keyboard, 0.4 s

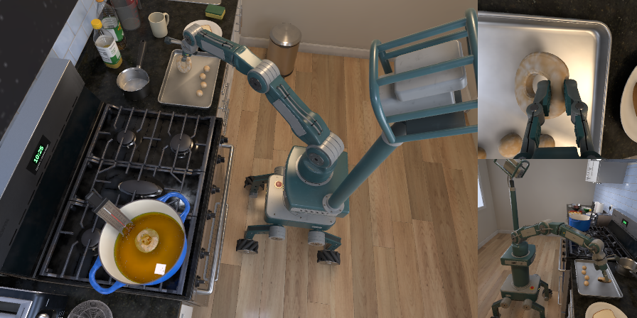R -234 1074 1081, -36 89 29, 6 -28 96, 13. Base. Camera 2052, 2 89 46, 100 -2 0

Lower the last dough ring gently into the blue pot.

> d3 r37 s11 i12 q4 l7 x1
